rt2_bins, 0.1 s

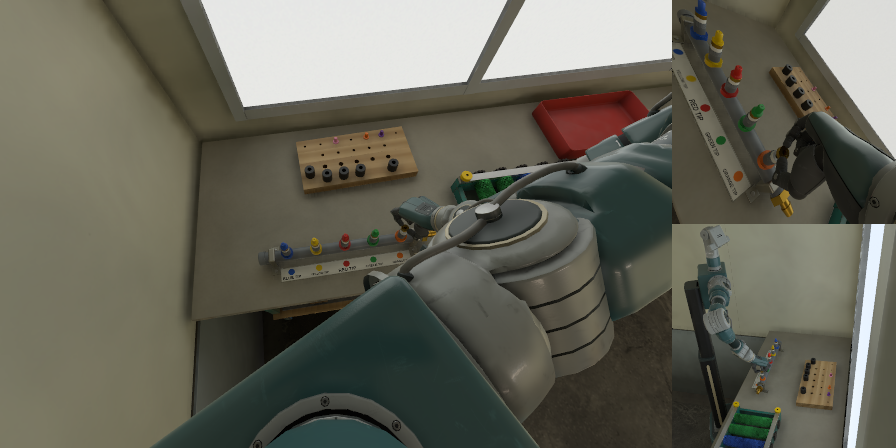R 223 -344 107, 1 -1 -100, 100 9 1, 7, tips 17 31 107, 18 62 108, 7 44 68, -10 42 60, -21 40 54. Base. Head -34 66. Camera 99 -40 754, 34 -23 -91, -57 -82 0

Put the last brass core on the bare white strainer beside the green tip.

0 129 128 127 128 128 128 247 128 128 128 128 128 128 128 128 128 128 128 128 128 128 128 128 128 128 128 128
